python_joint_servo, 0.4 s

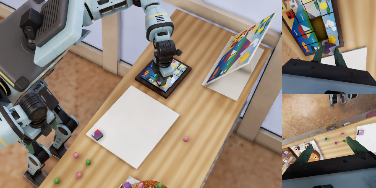R joints 152 58 -91 127 -60 101 -109, 357 -244 223, 0 0 -100, 0 100 0, 110. L joints 144 58 -119 103 -78 81 99, 504 343 71, 0 0 -100, 85 -52 0, 35. Torso joints 380. Base. Camera 1023 -700 1579, -29 50 -81, 82 57 5
right.servo_j([2.654, 1.017, -1.593, 2.217, -1.039, 1.754, -1.895])
right.gripper.move(0.110)
left.servo_j([2.517, 1.008, -2.070, 1.792, -1.364, 1.408, 1.731])
left.gripper.move(0.035)
torso.move(0.380)
base.move(0.000, 0.000, 0.000)

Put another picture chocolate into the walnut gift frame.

right.servo_j([2.657, 1.017, -1.591, 2.216, -1.037, 1.756, -1.894])
left.servo_j([2.552, 1.107, -2.130, 1.801, -1.391, 1.403, 2.128])
left.gripper.move(0.030)
